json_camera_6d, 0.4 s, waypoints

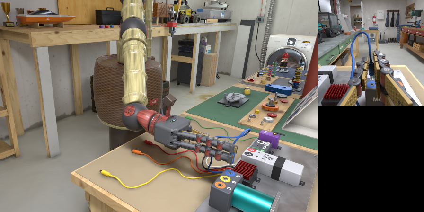R 156 100 577, 80 24 -54, -59 24 -77, 10. Base. Camera 418, 4 -94 -35
{"arm": {"position": [0.156, 0.100, 0.577], "rotation": [0.062, -0.941, -0.333, -0.590, 0.235, -0.772], "gripper": 0.010}, "base": [0.000, 0.000, 0.000]}

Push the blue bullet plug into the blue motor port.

{"arm": {"position": [0.156, 0.108, 0.578], "rotation": [0.062, -0.941, -0.333, -0.590, 0.235, -0.773], "gripper": 0.000}, "base": [0.000, 0.000, 0.000]}
